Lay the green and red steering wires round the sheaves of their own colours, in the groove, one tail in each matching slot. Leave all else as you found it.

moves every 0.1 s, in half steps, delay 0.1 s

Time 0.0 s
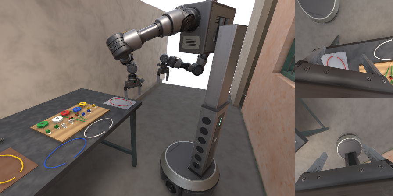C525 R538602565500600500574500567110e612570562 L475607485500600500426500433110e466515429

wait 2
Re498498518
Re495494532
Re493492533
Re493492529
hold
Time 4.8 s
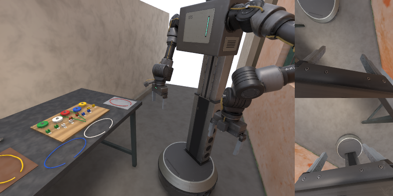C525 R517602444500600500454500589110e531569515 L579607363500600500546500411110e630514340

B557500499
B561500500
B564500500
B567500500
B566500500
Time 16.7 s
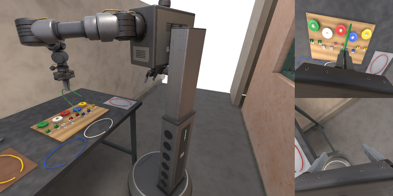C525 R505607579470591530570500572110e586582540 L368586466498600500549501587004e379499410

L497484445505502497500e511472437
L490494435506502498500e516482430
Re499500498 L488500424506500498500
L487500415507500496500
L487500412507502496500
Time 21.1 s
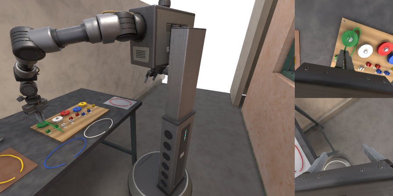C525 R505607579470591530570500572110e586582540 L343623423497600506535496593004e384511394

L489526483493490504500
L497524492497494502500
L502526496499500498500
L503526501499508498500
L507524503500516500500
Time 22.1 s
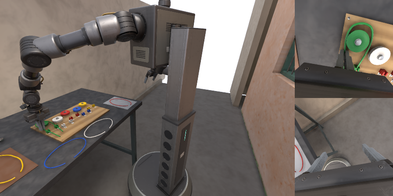C525 R505607579470591530570500572110e586582540 L342634421496600502545500590004e384519400

hold
hold
L508500497
L514500496
L519500492
L521498491499502498500
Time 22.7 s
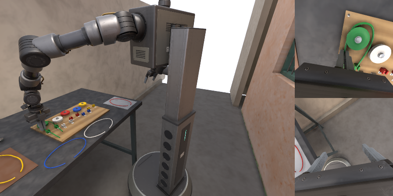C525 R505607579470591530570500572110e586582540 L344634420496600502545500589004e385518399

L518498491
L514500493501498497500
L510500493501490497500
L506500494498482497500
L504500495498476497500
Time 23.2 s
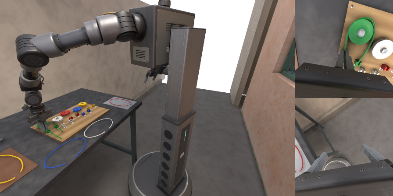C525 R505607579470591530570500572110e586582540 L348634418498600502541500591004e385517395

L502500496498478497500
L501500497499486498500
L502500499500494500510
hold
hold
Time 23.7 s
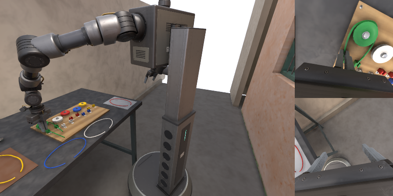C525 R505607579470591530570500572110e586582540 L349634418499600500529500596013e385518396

hold
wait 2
L500486500
L501472504499502498500
L504466524499510498500
L509472547499520498500
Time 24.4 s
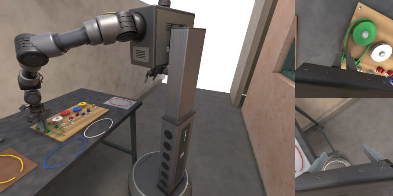C525 R505607579470591530570500572110e586582540 L348631418499600500529500596014e385516395

L512484562499524498500
L512494564499524498500e487494542
L509500547500518500500
L506498530500512500500
L503500512
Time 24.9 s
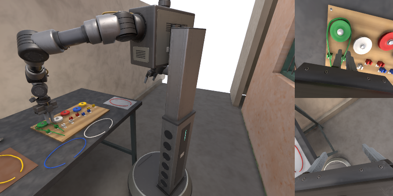C525 R505607579470591530570500572110e586582540 L351627431500600500546500589014e383513401

hold
hold
hold
hold
L499508498501498497500
L497518499499498496500
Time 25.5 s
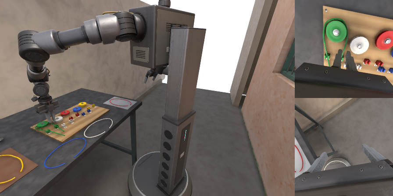C525 R505607579470591530570500572110e586582540 L351627433500600499548500588014e382514403

L497524502498498497500
L498526501499498498500
L500522500
L500516500
L500508500
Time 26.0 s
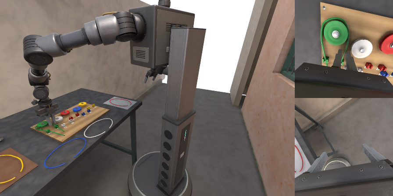C525 R505607579470591530570500572110e586582540 L351633433503600499547500588014e383518407

hold
hold
L500500500500500500486
hold
hold
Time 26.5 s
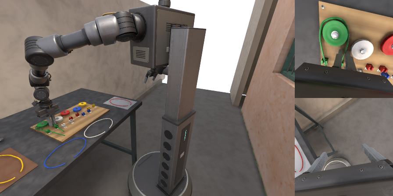C525 R505607579470591530570500572110e586582540 L351634433503600499547500588005e383519408

hold
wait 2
L498498501502502503500
L499496503504504509500
L498496504505504511500
L498496504506502508500
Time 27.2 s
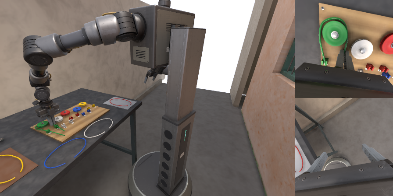C525 R505607579470591530570500572110e586582540 L351634433499600500549500587004e383518406

L498498501503494505500
L501500497502486503500
L499500496501482502500
L500500493501482502500
L501500494500488500500
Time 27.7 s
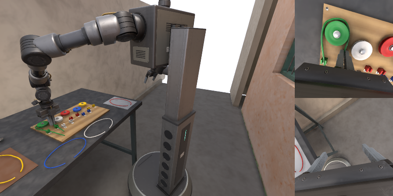C525 R505607579470591530570500572110e586582540 L350633433495600503540500591004e384518402

hold
hold
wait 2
L502500499499500498500
L502500499497502495500
L503500498496502493500
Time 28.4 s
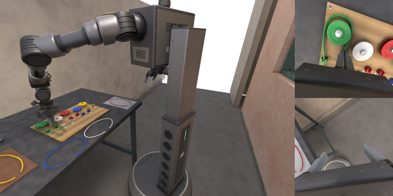C525 R505607579470591530570500572110e586582540 L350633433495600502537500593004e384518402

L504500499496502493500
hold
hold
hold
hold
hold
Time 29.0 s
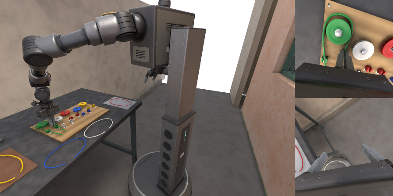C525 R505607579470591530570500572110e586582540 L351634432499600500539501592004e383519405

L499500498491500504500
L499500498481500508500
L500502500473498511500
L500500500470498513500
L500498500473500511500
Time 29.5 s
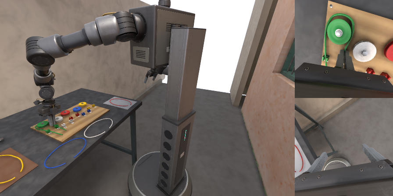C525 R505607579470591530570500572110e586582540 L351634432494599486538516591004e383519409

L500498500479500509500
L499500498489500505500
hold
hold
hold
hold
